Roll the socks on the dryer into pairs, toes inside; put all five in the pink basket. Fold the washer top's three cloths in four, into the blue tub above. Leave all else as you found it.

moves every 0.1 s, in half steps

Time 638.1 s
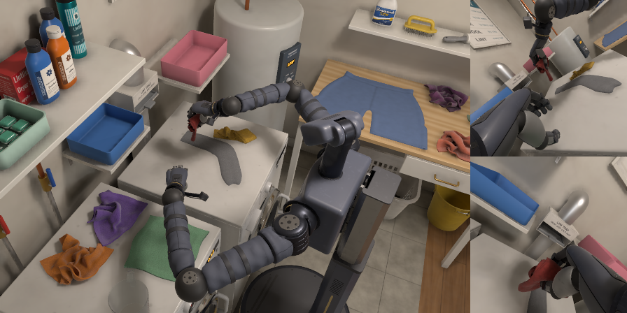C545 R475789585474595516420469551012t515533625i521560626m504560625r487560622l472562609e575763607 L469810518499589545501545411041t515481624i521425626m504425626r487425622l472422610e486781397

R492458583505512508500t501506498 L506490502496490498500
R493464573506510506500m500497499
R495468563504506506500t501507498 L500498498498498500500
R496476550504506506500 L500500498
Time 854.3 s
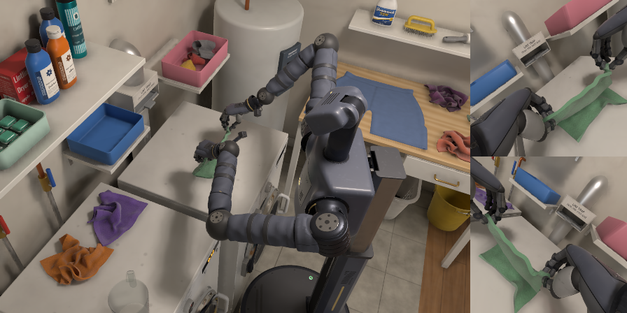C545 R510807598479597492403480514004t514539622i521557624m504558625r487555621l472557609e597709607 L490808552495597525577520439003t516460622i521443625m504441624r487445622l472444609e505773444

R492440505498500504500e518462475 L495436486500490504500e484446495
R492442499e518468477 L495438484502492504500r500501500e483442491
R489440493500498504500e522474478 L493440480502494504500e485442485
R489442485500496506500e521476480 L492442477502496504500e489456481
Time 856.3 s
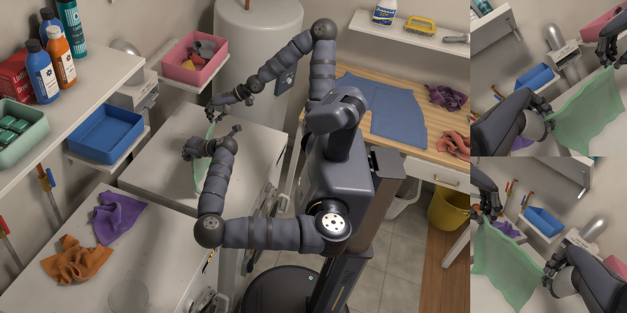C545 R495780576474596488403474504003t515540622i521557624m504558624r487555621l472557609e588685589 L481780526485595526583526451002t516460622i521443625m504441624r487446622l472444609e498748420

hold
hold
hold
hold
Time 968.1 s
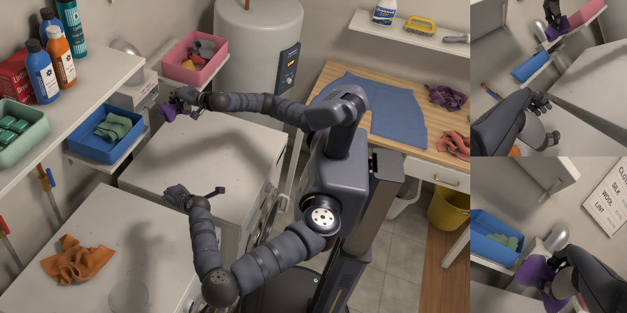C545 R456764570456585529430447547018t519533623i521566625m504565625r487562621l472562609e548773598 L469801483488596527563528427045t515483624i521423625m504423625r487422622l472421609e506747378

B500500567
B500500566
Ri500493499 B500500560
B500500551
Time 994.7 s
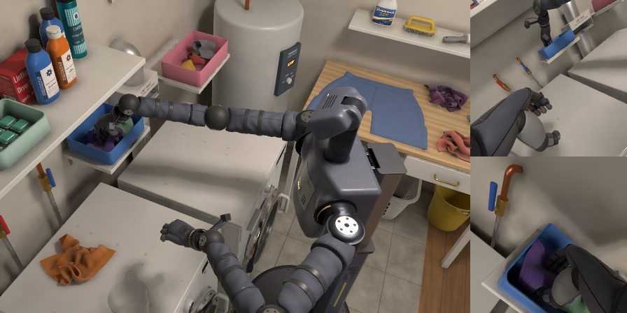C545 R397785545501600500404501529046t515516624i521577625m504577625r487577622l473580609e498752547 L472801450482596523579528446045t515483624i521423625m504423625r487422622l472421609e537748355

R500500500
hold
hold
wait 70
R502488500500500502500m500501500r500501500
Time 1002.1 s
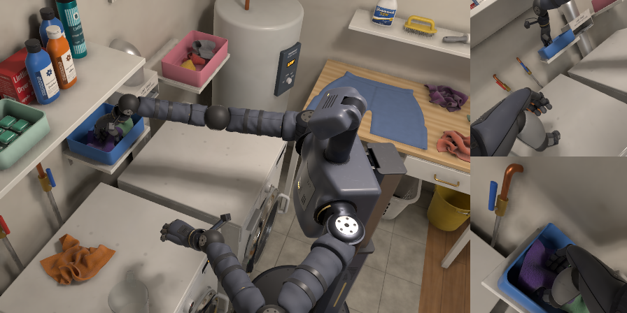C545 R397785545501600500404501529046t515516624i521577625m504577625r487577622l473580609e498752547 L472801450482596523579528446045t515483624i521423625m504423625r487422622l472421609e537748355

R502474500t500499500i500501500l500501500
R504464500502500504500
R508458497503500508500
R516452499505500518500
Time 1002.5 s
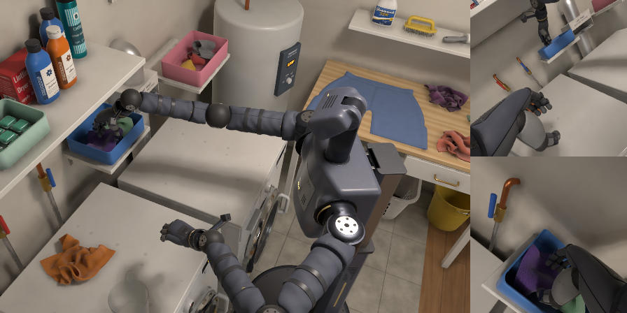C545 R397777544495600502405495529048t515515624i521578625m504578625r487578622l473581609e499752550 L472801450482596523579528446045t515483624i521423625m504423625r487422622l472421609e537748355

R524450498508500525500
R530454498510500527500
R530460496508500527500e524528554
R520476495505500518500
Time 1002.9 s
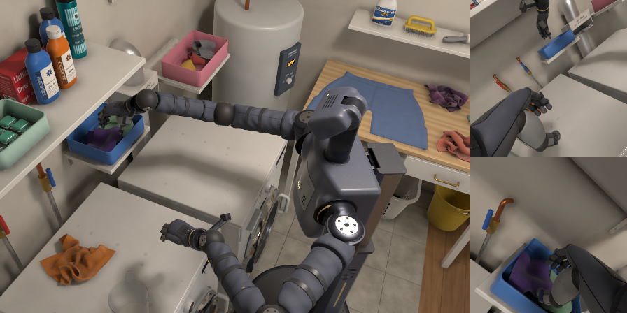C545 R403767544474596508408473529048t515515624i521578625m504578625r487578622l473581609e504761563 L472801450482596523579528446045t515483624i521423625m504423625r487422622l472421609e537748355

hold
hold
R498500498
hold
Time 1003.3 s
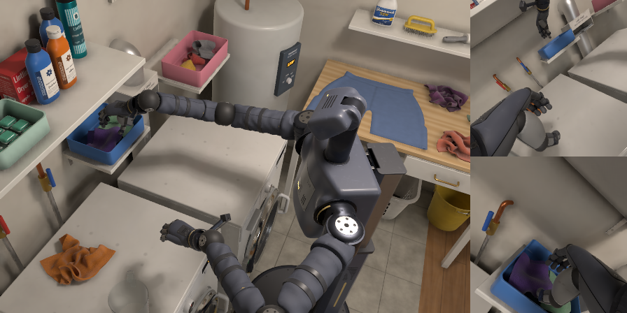C545 R403767544474596509408473528048t515515624i521578625m504578625r487578622l473581609e505761564 L471802450482596523579528446045t515483624i521423625m504423625r487422622l472421609e537748355

hold
R531498492500494504500
R561498481501490508500t500501500l500499500
R579498480501486510500i500499500m500499500
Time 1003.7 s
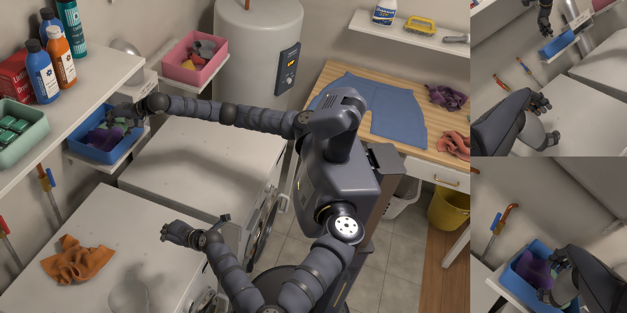C545 R411767541469595508408468524047t515516624i521578625m504578625r487578622l473580609e508765569 L472802450482596523579528446045t515483624i521423625m504423625r487422622l472421609e537748355

R586500476499482508500m500501500r500499500
R588510473498480502500t500505500i500497500m500499500l500499500
R584522472498478498500t500501500i500499500
R580534472496478496500t500504500i500498500
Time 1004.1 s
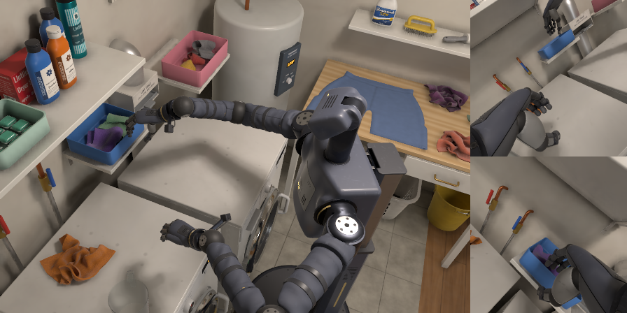C545 R430770535466594501406466509043t515518624i521576625m504577625r487578622l473579609e518772580 L472801450482596523579528446045t515483624i521423625m504423625r487422622l472421609e537748355

R576542474496476494500t500499500i500499500m500501500r500499500l500499500e549518544
R572548477497476492500m500499500e549514542
R570550477497476492500t500499500m500501500r500499500l500499500e549514538
R562550477498478494500m500498500r500499500l500499500
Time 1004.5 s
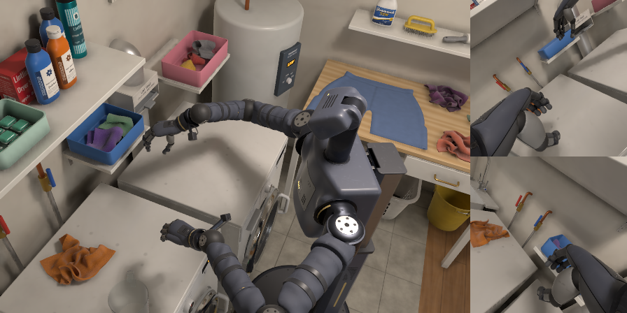C545 R446780529471595494405470493043t515518624i521575625m504577625r487577622l473579609e529776590 L472801450482596523579528446045t515483624i521423625m504423625r487422622l472421609e537748355

R551544480498482494500
R529526488498490496500
R510508495500496498500
hold
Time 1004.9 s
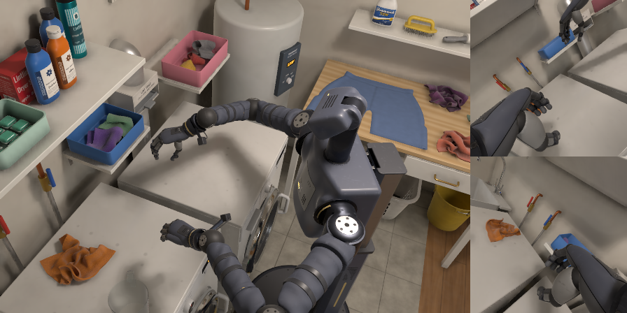C545 R452785527473596491405472487042t515518624i521575625m504576625r487576622l473578609e534778593 L472801450482596523579528446045t515483624i521423625m504423625r487422622l472421609e537748355

hold
B500500499
B500500491
B500500476
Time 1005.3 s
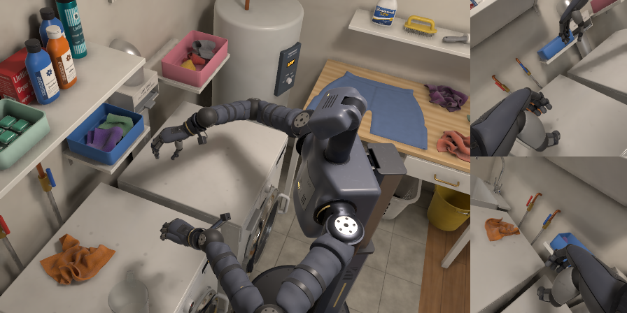C545 R453785529473596492405472489042t515518624i521575625m504576625r487576622l473578609e535778593 L471801452482596524578528444045t515483624i521423625m504423625r487422622l472421609e536748356

R500500504 L500500502 B500500460
R501500508 L500500506 B500500447
B500500438
R502500504 B500500433
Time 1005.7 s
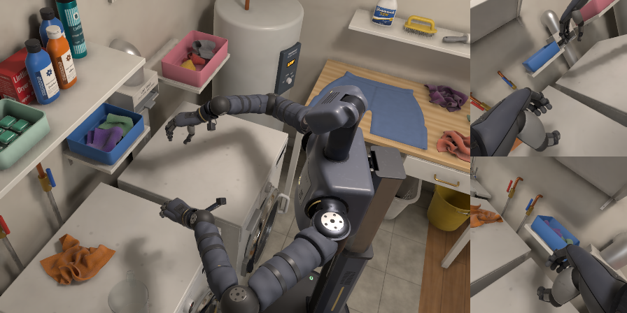C545 R464785555472596497404473505042t515518624i521575625m504576625r487576622l473578609e554778603 L469802475487596526567528432045t515483624i521423625m504423625r487422622l472421609e518748368

B500500434
B500500439
B500500447
B500500459
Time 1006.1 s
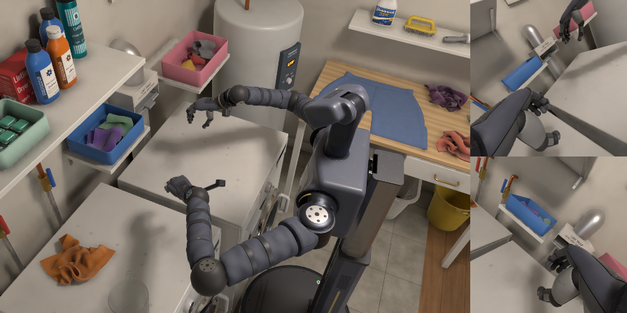C545 R480785579472596502406472522042t515518624i521575625m504576625r487576622l473578609e579778609 L471802499491596528554528421045t515483624i521423625m504423625r487422622l472421609e499748386

R500500496 B500500475
hold
R498498494 L498500494
hold
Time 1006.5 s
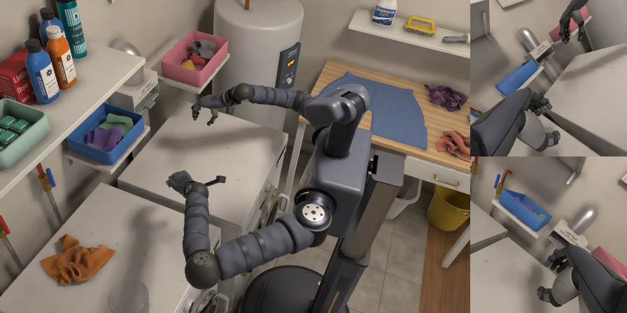C545 R483785581472596502407472525042t515518624i521575625m504576625r487576622l473578609e584778610 L471802502492596528552528419045t515483624i521423625m504423625r487422622l472421609e495748390

hold
hold
L498500500500498500500
L487502489498490500500
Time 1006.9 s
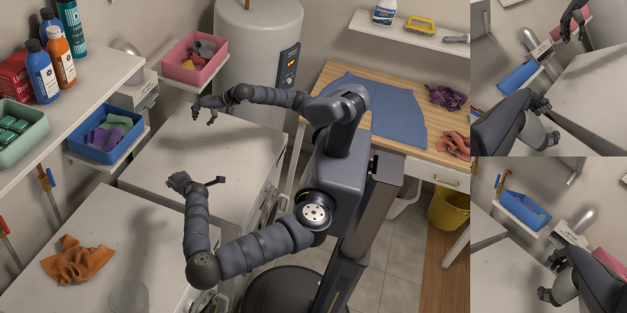C545 R483785581472596502407472525042t515518624i521575625m504576625r487576622l473578609e584778610 L471802502492596528553528420045t515483624i521423625m504423625r487422622l472421609e495748390

L472504478498480500500t500499500r500501500l500501500
L462506471496470498500i500501500m500501500
L457510467494466498500i500500501m501500500
L456508469496466498500t500495500i500502500m500501500
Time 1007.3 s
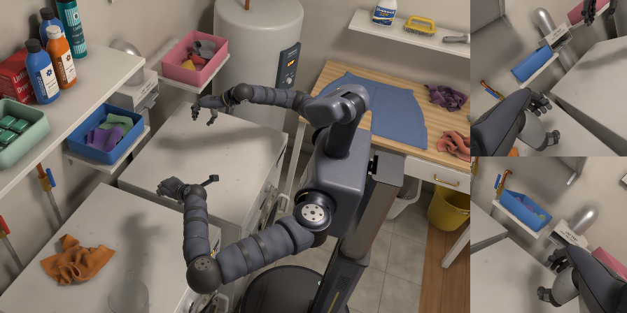C545 R483785581472596502407472525042t515518624i521575625m504576625r487576622l473578609e584778610 L462803495487597523570525433044t515482624i521423626m504423625r487423622l472421609e496750388

L456508469496466498500t500500501i500501500m500499500r500501500l500501500
L453510467494464498500m500501500
L453510467494464498500t500501500i500501500m500500501e495498508
L453510467496466498500m500502500
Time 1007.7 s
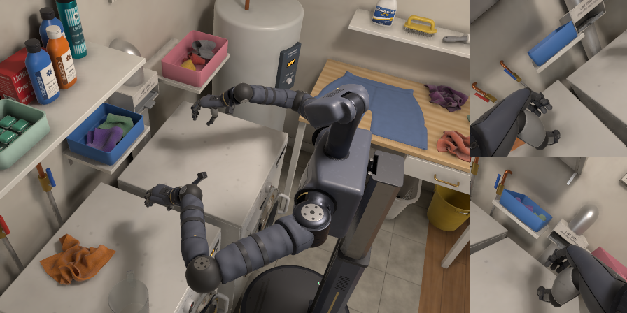C545 R483785581472596502407472525042t515518624i521575625m504576625r487576622l473578609e584778610 L451805488484598515586522454042t515481625i521425625m504424626r487424622l472422609e495751390

L453510467496466498500m501500500r500501500l500501500
L453512467496464496500m500502500
L451514468496464496500m500501500
L449516468496466496500
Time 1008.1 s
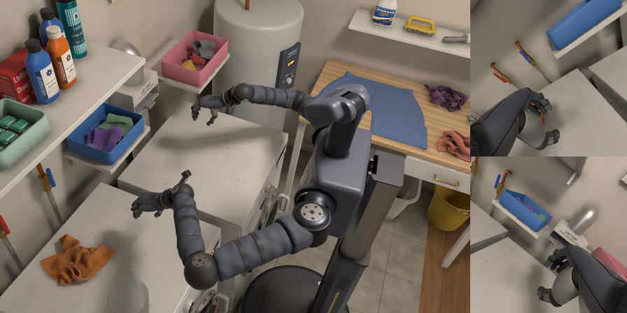C545 R483785581472596502407472525042t515518624i521575625m504576625r487576622l473578609e584778610 L441808480483598508596518478040t515481624i521425625m504425625r487425622l472423609e494752392

L450520470498466496500
L448524470498466496500e488506529
L445528468498466494500e488504529
L445532468498466494500
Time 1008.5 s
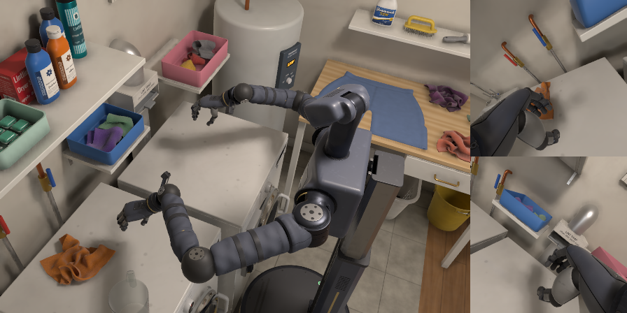C545 R483785581472596503407472525042t515518624i521575625m504576625r487576622l473578609e584778610 L429814472487599502599513504040t515481624i521425625m504425625r487425622l472423609e491754398

L446536470498466494500
L444540470498464494500i500501500
L444542470500466496500
L448542472500468496500
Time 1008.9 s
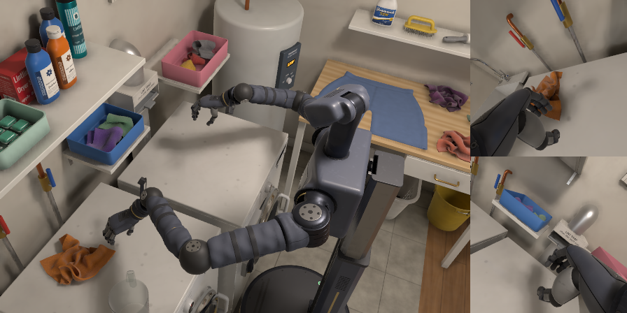C545 R483785581472596503407472525042t515518624i521575625m504576625r487576622l473578609e584778610 L416824465491600498595509530040t515481624i521426625m504425625r487425622l472423609e489759407

L452538473500470496500
L462532479500476496500
L471522484500484498500
L485510491500492500500
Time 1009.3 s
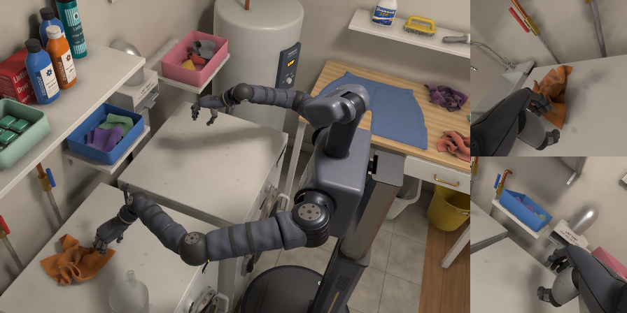C545 R483785581472596503407472525042t515518624i521575625m504576625r487576622l473578609e584778610 L409830461495600497589506545040t515481624i521426625m504425625r487425622l472423609e488763416

hold
hold
L500500500
hold
L496516498500496500500
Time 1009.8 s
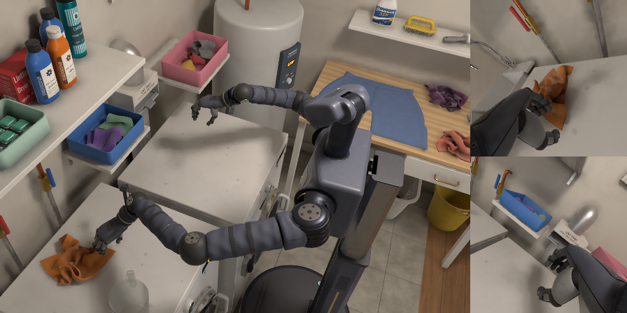C545 R483785581472596502407472525042t515518624i521575625m504576625r487576622l473578609e584778610 L409830461494600497589506545040t515481624i521426625m504425625r487425622l472423609e488763416

L488542497500488500500e499518536
L486552497500488500500e501522542
L494542498500494500500
L500524498
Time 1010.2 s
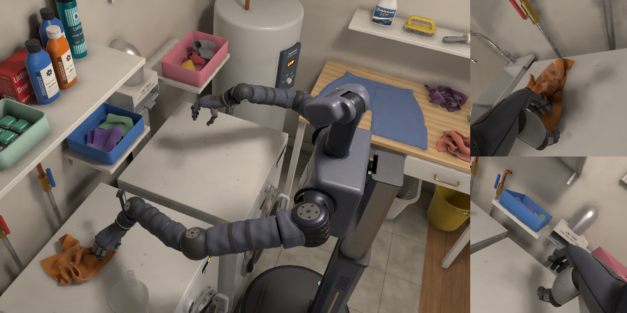C545 R483785581472596502407472525042t515518624i521575625m504576625r487576622l473578609e584778610 L406839461495600497586506551040t515481624i521426625m504425625r487425622l472423609e488767423

hold
L500500498t500498500i500501500r500506500l500506500
L498500498t500494500i500503500m500502500
L496502498498500502500t500496500i500504500m500505500r500504500l500504500
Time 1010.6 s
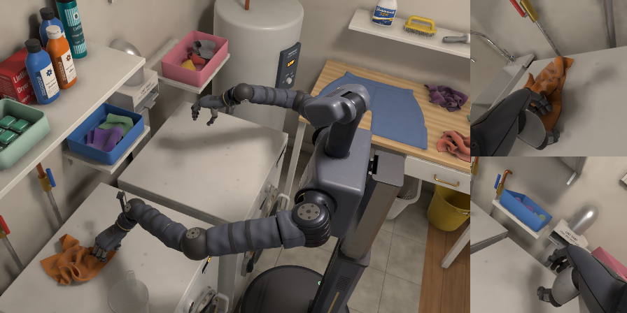C545 R483785581472596502407472525042t515518624i521575625m504576625r487576622l473578609e584778610 L406840460495600497586506551037t515479624i521427625m504426625r487429622l472427609e488768423

L494500498t500499500i500501500m500502500r500502500l501502500
L496500496498500502500t500497500i500503500m500501500r500503500l501503500
L496500496t501492498i500505499m500501499r500504500l500504500
L496500498498500502500t501490498i500506499m500502499
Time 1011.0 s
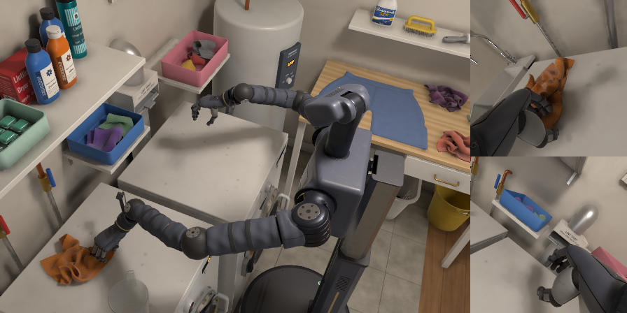C545 R483785581472596502407472525042t515518624i521575625m504576625r487576622l473578609e584778610 L405840460493600495585508551029t515474624i521432625m504429625r488433622l473431610e488768424

L494500498t500492498m500503499r500502500l500502500
L496500498498500504500m500502500r500502500
L496500498t500497500i500502500m500502500r500502500l500502500
L496500496i500502500m500502500r500502500
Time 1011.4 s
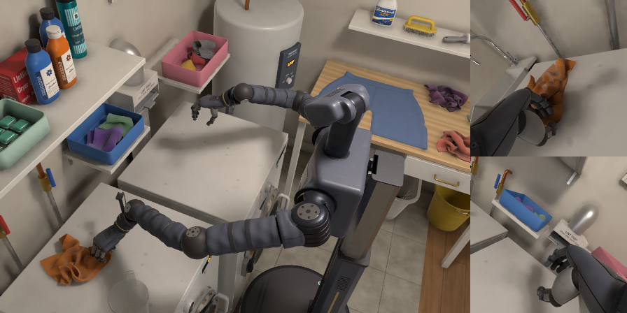C545 R483785581472596502407472525042t515518624i521575625m504576625r487576622l473578609e584778610 L404840459491599494585511551018t516467622i521436624m504432624r488436622l472433610e488769425

L496500496498500504500t500498500i500502500l500502500
L496500496t500497500i500502500m500502501r500502500l500502500
L496500496498500502500i500502500r500502500l500502500
Li500502500m500502500r500502500l500502500
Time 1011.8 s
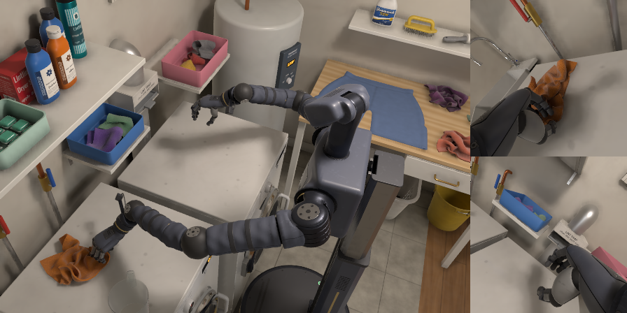C545 R483785581472596502407472525042t515518624i521575625m504576625r487576622l473578609e584778610 L403840458489599493585513551012t516464622i521438624m504434625r488438622l472436610e488769425

Lt500497499i500503499m500503499r500503500l500503500
hold
Li500502500m500502500
Lt500499500
Lm500501500r500501500l500501500
Lt500499500i500501500m500502500
Lt500498500i500502500r500502500l500502500
hold
Lt500498500m500501500
